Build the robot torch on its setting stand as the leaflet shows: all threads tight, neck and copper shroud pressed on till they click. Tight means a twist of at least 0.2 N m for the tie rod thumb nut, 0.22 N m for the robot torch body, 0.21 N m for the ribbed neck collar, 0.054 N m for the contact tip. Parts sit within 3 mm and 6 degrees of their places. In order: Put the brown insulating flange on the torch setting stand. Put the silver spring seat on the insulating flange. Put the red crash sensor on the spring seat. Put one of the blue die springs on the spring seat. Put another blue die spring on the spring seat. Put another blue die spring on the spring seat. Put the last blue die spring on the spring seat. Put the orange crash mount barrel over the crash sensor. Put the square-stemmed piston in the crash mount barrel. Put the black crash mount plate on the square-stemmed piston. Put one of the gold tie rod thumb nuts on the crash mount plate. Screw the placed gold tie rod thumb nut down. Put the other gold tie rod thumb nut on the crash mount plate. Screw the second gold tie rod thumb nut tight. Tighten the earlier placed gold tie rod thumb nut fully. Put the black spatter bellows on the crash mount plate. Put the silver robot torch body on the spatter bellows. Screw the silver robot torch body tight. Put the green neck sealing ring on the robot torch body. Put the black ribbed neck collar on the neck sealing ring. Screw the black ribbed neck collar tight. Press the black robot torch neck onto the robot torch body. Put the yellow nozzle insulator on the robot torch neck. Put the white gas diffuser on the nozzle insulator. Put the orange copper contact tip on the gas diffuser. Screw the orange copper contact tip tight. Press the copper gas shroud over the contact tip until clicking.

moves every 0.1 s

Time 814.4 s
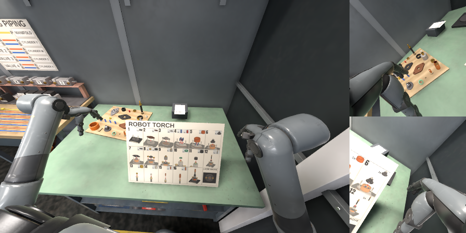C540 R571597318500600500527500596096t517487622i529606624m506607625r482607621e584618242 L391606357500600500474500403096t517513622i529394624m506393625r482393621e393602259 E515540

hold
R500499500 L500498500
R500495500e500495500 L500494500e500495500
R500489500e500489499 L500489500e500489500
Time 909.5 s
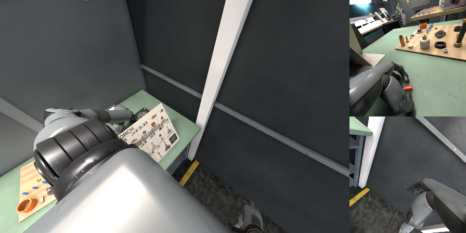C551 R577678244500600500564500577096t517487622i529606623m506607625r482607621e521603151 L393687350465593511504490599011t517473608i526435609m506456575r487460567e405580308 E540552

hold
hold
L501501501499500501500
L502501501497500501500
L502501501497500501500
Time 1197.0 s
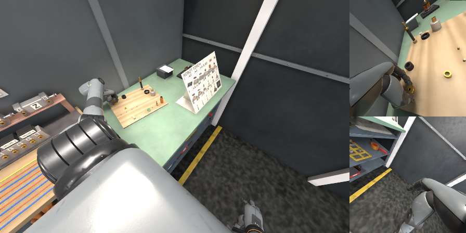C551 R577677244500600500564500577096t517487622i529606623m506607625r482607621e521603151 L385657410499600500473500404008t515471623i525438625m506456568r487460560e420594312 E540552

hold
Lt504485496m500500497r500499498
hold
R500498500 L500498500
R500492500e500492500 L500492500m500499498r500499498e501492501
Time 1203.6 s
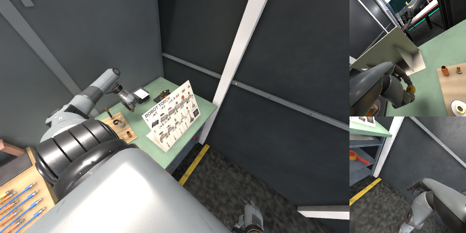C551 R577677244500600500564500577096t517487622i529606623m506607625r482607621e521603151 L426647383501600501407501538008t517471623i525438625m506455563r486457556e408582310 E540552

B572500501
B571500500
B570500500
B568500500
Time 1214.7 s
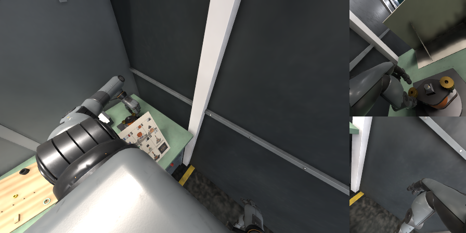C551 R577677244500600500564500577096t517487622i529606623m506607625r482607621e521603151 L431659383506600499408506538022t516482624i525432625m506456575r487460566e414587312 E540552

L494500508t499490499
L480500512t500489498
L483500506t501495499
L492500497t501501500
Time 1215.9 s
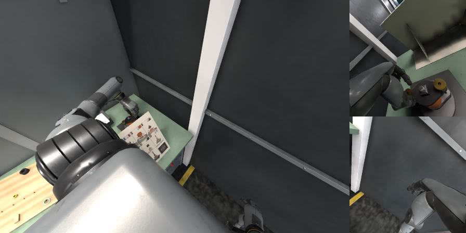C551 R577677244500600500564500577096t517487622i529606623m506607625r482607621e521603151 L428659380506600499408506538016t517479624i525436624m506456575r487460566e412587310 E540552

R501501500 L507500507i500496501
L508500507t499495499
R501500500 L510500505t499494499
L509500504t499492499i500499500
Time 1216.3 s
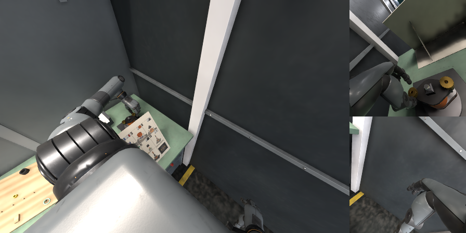C551 R577677244500600500564500577096t517487622i529606623m506607625r482607621e521603151 L431659383506600499408506538021t516482624i525432625m506456575r487460566e414587312 E540552

L494500508t500490499
L480500512t501489499
L483500507t501495499
L492500497t500501500
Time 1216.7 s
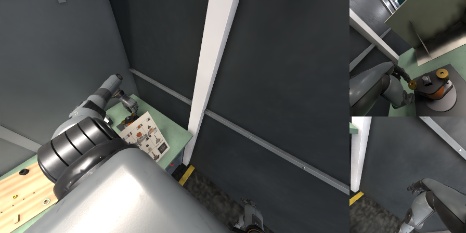C551 R577677244500600500564500577096t517487622i529606623m506607625r482607621e521602151 L425659386507600499408507538013t517472623i526428625m506456575r487460566e418585318 E540552

R499500500 L493499492t500503500
L491500492t500503500i500504499
L490500494i499506499
R500500501 L492500496i499508499
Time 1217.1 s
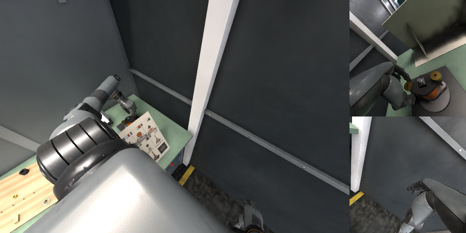C551 R577677244500600500564500577096t517487622i529606623m506607625r482607621e521603151 L422659383507600499408507538017t517475623i526426626m506456575r487460566e415585316 E540552

L507500493i499509499
L521500489i499510499e484502479
L518500493i499505499
L509499501i500498500
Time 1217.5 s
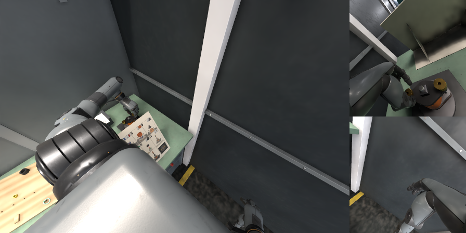C551 R577677244500600500564500577096t517487622i529606623m506607625r482607621e522603151 L428659380506600499408506538017t516479624i525436624m506456575r487460566e412586311 E540552

R501500499 L507500506t501497500
L508500508t500495500i500497501
L510500506i500498500
L509500504t499492499i500499500
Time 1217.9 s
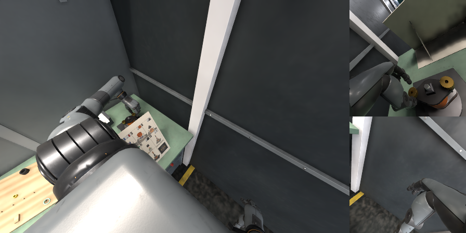C551 R577677244500600500564500577096t517487622i529606623m506607625r482607621e521603151 L431659383506600499408506538022t517482624i525432625m506456575r487460566e414586313 E540552

L494500508t500490499
L480500512t501489499
L483499506t501495499
L492500497t500501500
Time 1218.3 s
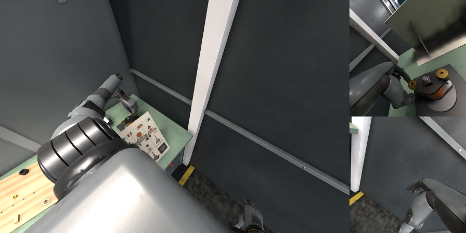C551 R577677244500600500564500577096t517487622i529606623m506607625r482607621e521603150 L425659386507600499408507538013t517472623i526428625m506456575r487460566e418585318 E540552

L493500493t500503500
L491500491i500504499
R499500500 L490500494t500502500i499506499
L490500497i499508499
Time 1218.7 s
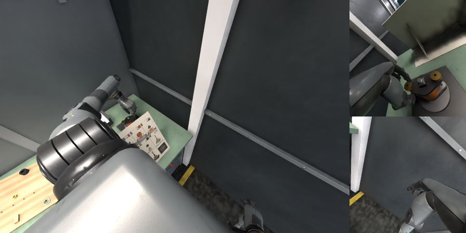C551 R577677244500600500564500577096t517487622i529606623m506607625r482607621e521603151 L422659383507600499408507538018t517475623i526426626m506456575r487460566e415585316 E540552

L493500500i499510498
Li499511498
Li499512498
R500499500 L500500503i499512498
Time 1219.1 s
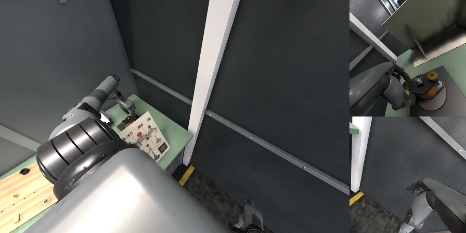C551 R577677244500600500564500577096t517487622i529606623m506607625r482607621e521603151 L421659383507600499408507538016t517475623i526429625m506456575r487460566e415585316 E540552

L500500503i499511498
L500500503501499500500i499510498
L503500502i499510498
L511500499
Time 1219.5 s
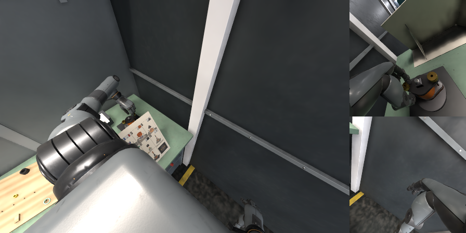C551 R577677244500600500564500577096t517487622i529606623m506607625r482607621e521603151 L422660382506600499408506538013t517475623i525435625m506456575r487460566e415585315 E540552

L515500497
L511499499i500502499
Li500498500
Li500496500
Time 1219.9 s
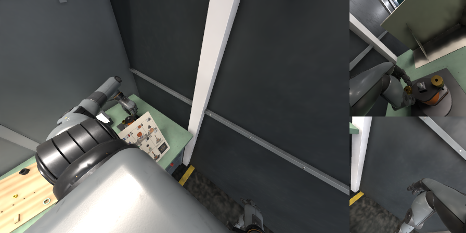C551 R577677244500600500564500577096t517487622i529606623m506607625r482607621e521603151 L425659381506600500408506538012t517475623i525438623m506456575r487460566e412586312 E540552

L501499501i500495501
Li500496501
L499500499i500496501
L502500498i500497501
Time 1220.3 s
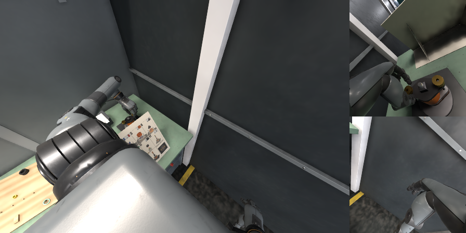C551 R577677244500600500564500577096t517487622i529606623m506607625r482607621e521603151 L426659381507600500407506537014t517475623i525433624m506456575r487460566e412586312 E540552

L510500496
L513500497
L509500502t500499500
L506500506t500495500
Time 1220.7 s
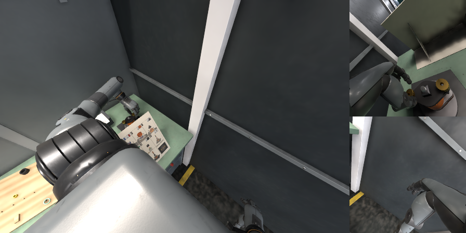C551 R577677244500600500564499577096t517487622i529606623m506607625r482607621e521603151 L429659381506600500407506537021t518481624i525432625m506456575r487460566e412587311 E540552

L507500508t499493500
L508501507t499492499
L510501504t499490499
L505500504t500489499
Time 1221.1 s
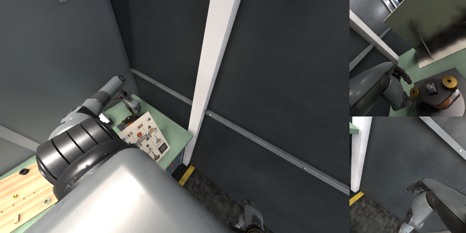C551 R577677244500600500564500577096t517487622i529606623m506607625r482607621e521603150 L431659383506600500407506537020t515480624i525432625m506456575r487460566e414587313 E540552

L488500510t501489498
L478500511t502491498
L486499503t501499500
L494500495t500504501
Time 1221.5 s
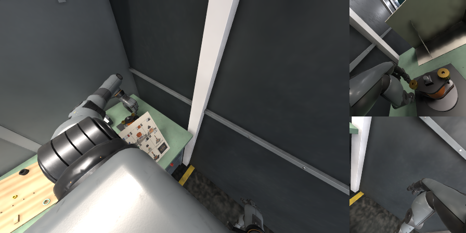C551 R577677244500600500564500577096t517487622i529606623m506607625r482607621e521603150 L426659386507600500407507537012t517471623i526429625m506456575r487460566e418585318 E540552

R499500500 L493500492t500505501
L491500492i500503499
L490500494i499505499
L496500495i499508499
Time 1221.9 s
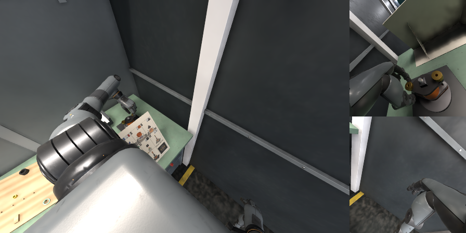C551 R577677244500600500564500577096t517487622i529606623m506607625r482607621e521603151 L423659384507600500407506537018t517475624i526426626m506456575r487460566e415585316 E540552

L511500491i499509498e486501485
L521500489i499509498e486502482
R500500499 L516499496i500503499
L508499504i500498501
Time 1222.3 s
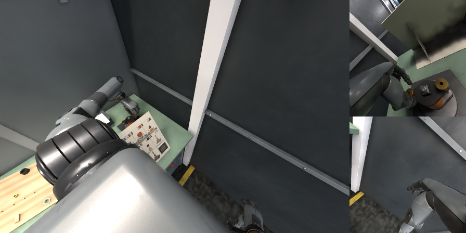C551 R577677244500600500564499577096t517487622i529606623m506607625r482607621e521603151 L429660381506600500407506537018t517480624i525435624m506456575r487460566e412586311 E540552

L507500507t500495499
R501500500 L510500507t499494499
L512500505t499492499i500499500
L505500505t499490499
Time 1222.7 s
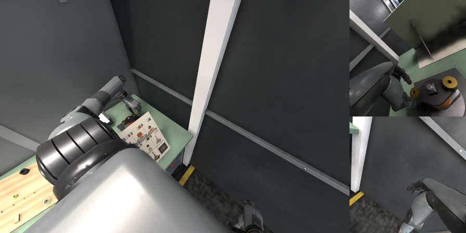C551 R577677244500600500564500577096t517487622i529606623m506607625r482607621e521603151 L432660383506600500407506537020t515481624i525432625m506456575r487460566e414586313 E540552

L489500510t501489498
L479500511t502491498
L484499503t501499500
L493500495t500503501
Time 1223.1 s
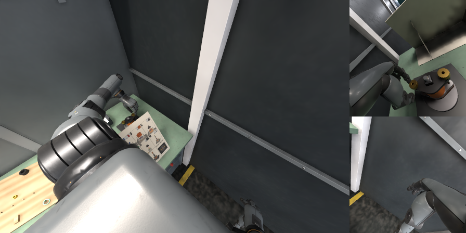C551 R577677243500600500564500577096t517487622i529606623m506607625r482607621e521603150 L425660386507600500407507537013t517472623i526429625m506456575r487460566e418585318 E540552

L494500492t500504501
R499500500 L491500491
L490500495i499505499
L496500496t500501500i499507499
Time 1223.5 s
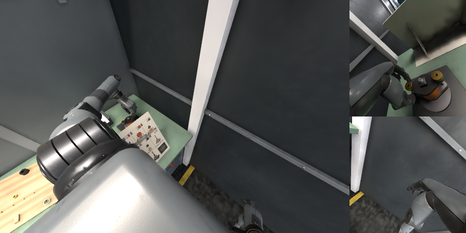C551 R577677244500600500564500577096t517487622i529606623m506607625r482607621e521603151 L423660384507600500407506537018t517475623i526425626m506456575r487460566e415585316 E540552

L512500491i499509499
L520501488i499510498
R500499499 L515500495i500503499
L508499504i500498500
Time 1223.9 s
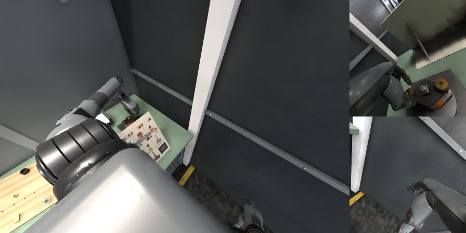C551 R577677244500600500564499577096t517487622i529606623m506607625r482607621e521603151 L429660381506600500407506537018t517480624i525435624m506456575r487460566e412586311 E540552

L508500507
R501501500 L510500507t499494500
L512500505t499492499
L505500505t500490499
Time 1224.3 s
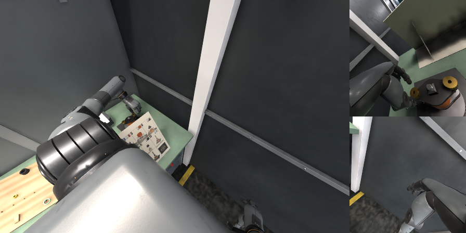C551 R577677244500600500564500577096t517487622i529606623m506607625r482607621e521603151 L432660383506600500407506537020t515481624i525432624m506456575r487460566e414587313 E540552

R501500499 L488500510t501489498
L478499511t502491499
L485499503t501499500
L494500495t500503500
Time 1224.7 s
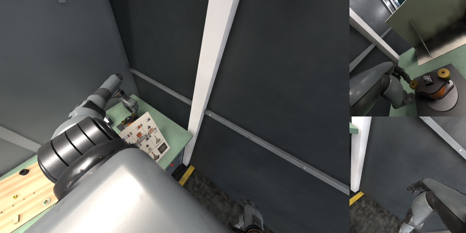C551 R577677244500600500564500577096t517487622i529606623m506607625r482607621e521603150 L426660386507600500407507537013t517472623i526429625m506456575r487460566e418585318 E540552

L494500492t500504500i500502500
R499499500 L491500492i500503500
L490500495i500505500
L496500495i499507499
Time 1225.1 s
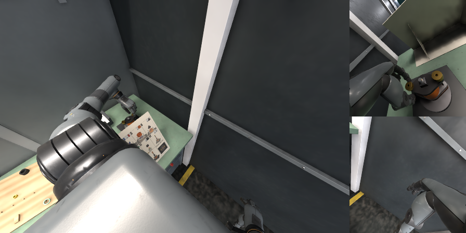C551 R577677244500600500564500577096t517487622i529606623m506607625r482607621e521603151 L423659384507600500407506537018t517475623i526425626m506456575r487460566e416585316 E540552

L511501490i499509499e485501484
R499500500 L520501489i499509498
L515499496i500503499
L509499504t500499500i500499500
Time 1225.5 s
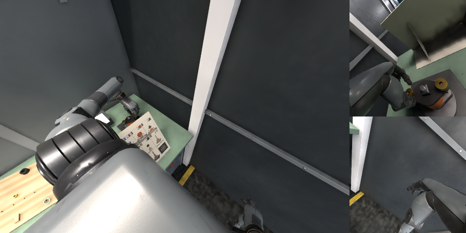C551 R577677244500600500564499577096t517487622i529606623m506607625r482607621e521603151 L429659381506600500407506537018t517480624i525435624m506456575r487460566e412586311 E540552

L508500507t500496500i500497501
R502501500 L510500507t499494500
L512500505t498492499
R501500499 L505500505t499490499
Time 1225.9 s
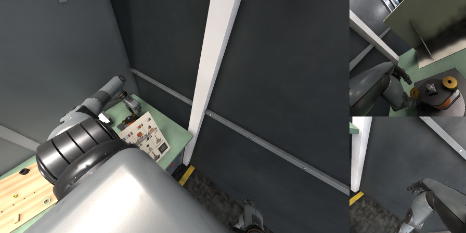C551 R577677244500600500564500577096t517487622i529606623m506607625r482607621e521603151 L432660383506600500407506537020t515481624i525432625m506456575r487460566e414586313 E540552

L488500510t501489499
R500500499 L479499511t502491499
L485499503t501498500
R499500501 L493500495t500503500
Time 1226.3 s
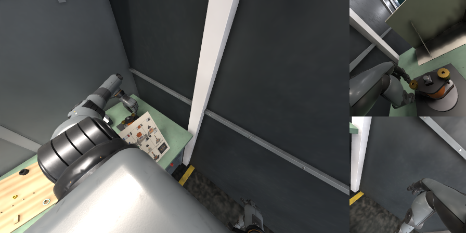C551 R577677243500600500564500577096t517487622i529606623m506607625r482607621e521602150 L426659386507600500407507537013t517472623i526429626m506456575r487460566e418584318 E540552

L494500492i500502499
L491500492t500503500i500504499
L490500495
R500500501 L496500495i499508498
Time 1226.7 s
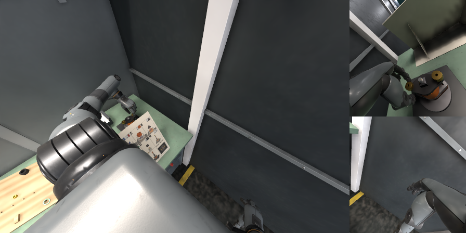C551 R577677244500600500564500577096t517487622i529606623m506607625r482607621e521603151 L423659384507600500407506537018t517475623i526425626m506456575r487460566e415585316 E540552

L512501490i499510498
L521501488i499510498
L515499495i500503500
L508498504i500498501
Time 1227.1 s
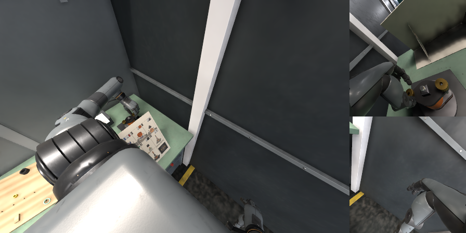C551 R577677244500600500564499577096t517487622i529606623m506607625r482607621e522603151 L429659381506600500407506537018t517480624i525435624m506456575r487460566e412586311 E540552

L508500508t501495500i500497501
R501500500 L510500508t500493499
R501500499 L511500505t499492499i500499500
L505500504t499490499i500499500
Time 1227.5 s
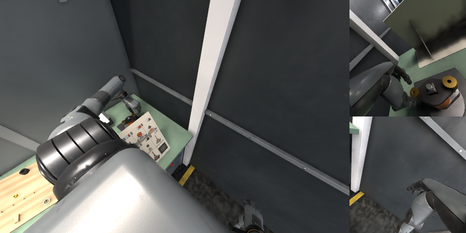C551 R577677243500600500564500577096t517487622i529606623m506607625r482607621e521603150 L432660383506600500407506537020t516481624i525432625m506456575r487460566e414586313 E540552

L489499510t501489499
L479499511t502490499
R500500501 L485500503t501498499
L493501495t500503500
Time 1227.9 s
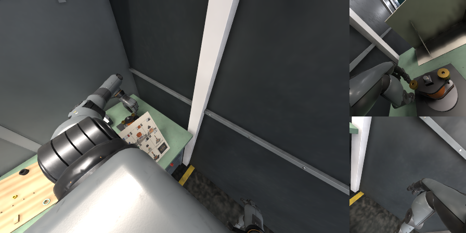C551 R577677244500600500564500577096t517487622i529606623m506607625r482607621e521603150 L425660386507600500407507537012t517471623i526429625m506456575r487460566e418585318 E540552

L494500492t500505501
L491499492i500504500
L490499495t500502500i500505499
R500500501 L491500498i499507499
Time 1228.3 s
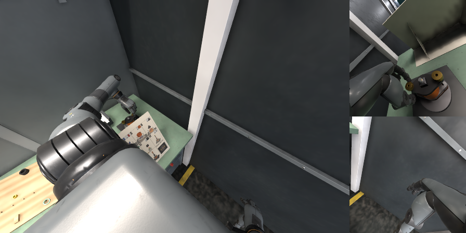C551 R577677244500600500564500577096t517487622i529606623m506607625r482607621e521603151 L423659384507600500407507537019t517476624i526425626m506456575r487460566e415585316 E540552

Li499510498
Li499512498
Li499513497
L498500502i499514497
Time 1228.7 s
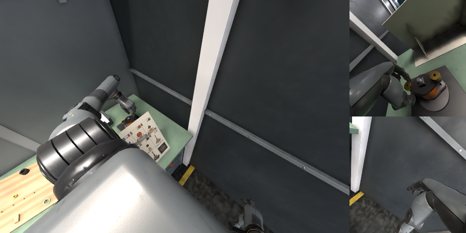C551 R577677244500600500564500577096t517487622i529606623m506607625r482607621e521603151 L422659383507600499408507537018t517476623i526426626m506456575r487460566e415585316 E540552

Li499515497
R499500500 L503500501i499516497
L510500497i499517496e491499491
L510500496i499515496
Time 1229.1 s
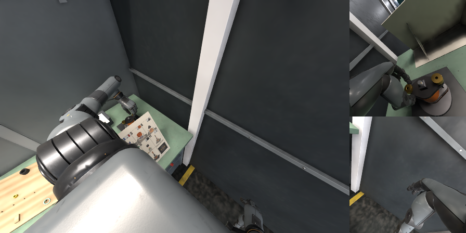C551 R577677244500600500564500577096t517487622i529606623m506607625r482607621e521603151 L425660382506600499408506538013t517476623i525436624m506456575r487460566e414585314 E540552

L505499498
L502499500
Li500503499
Li500501500
Li500499501
Li500498501
